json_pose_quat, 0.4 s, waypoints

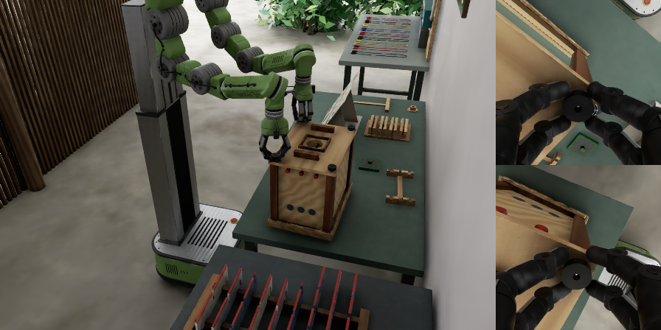R 527 -368 310, 0 1 -100, -93 -38 0, 13, tips 18 -14 147, 18 15 147, -18 14 147, -18 -15 147. L 551 -65 309, 0 0 -100, -55 83 1, 14, tips 18 15 147, 18 -15 146, -18 -15 147, -18 15 147. Base. Camera 890 -1596 1085, -30 79 -54, 94 33 -4
{"right": {"position": [0.527, -0.368, 0.310], "rotation": [0.001, -0.830, 0.558, 0.003], "gripper": 0.013, "thumb": [0.018, -0.014, 0.147], "index": [0.018, 0.015, 0.147], "middle": [-0.018, 0.014, 0.147], "ring": [-0.018, -0.015, 0.147]}, "left": {"position": [0.551, -0.065, 0.309], "rotation": [0.002, 0.289, -0.957, -0.003], "gripper": 0.014, "thumb": [0.018, 0.015, 0.147], "index": [0.018, -0.015, 0.146], "middle": [-0.018, -0.015, 0.147], "ring": [-0.018, 0.015, 0.147]}, "base": [0.000, 0.000, 0.000]}

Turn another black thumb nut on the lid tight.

{"right": {"rotation": [0.003, -0.992, 0.129, 0.002], "gripper": 0.005, "thumb": [0.018, -0.008, 0.147], "index": [0.018, 0.010, 0.147], "middle": [-0.018, 0.009, 0.147], "ring": [-0.018, -0.009, 0.147]}, "left": {"rotation": [0.000, 0.689, -0.725, -0.001], "gripper": 0.008, "thumb": [0.018, 0.012, 0.147], "index": [0.018, -0.011, 0.146], "middle": [-0.018, -0.009, 0.147], "ring": [-0.018, 0.010, 0.147]}}
